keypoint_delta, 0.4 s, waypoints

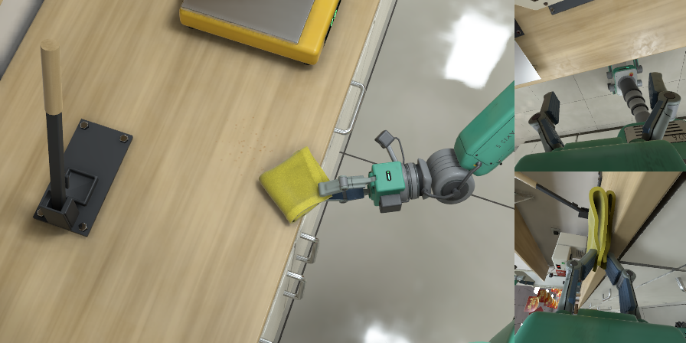R 143 1368 564, -99 9 -10, 9 100 0, 9. L -162 1028 67, 0 100 0, 37 0 93, 116. Base. Camera 1377, 2 92 40, 100 -2 0

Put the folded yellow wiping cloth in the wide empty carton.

R414411491510443499497425498 L500500500
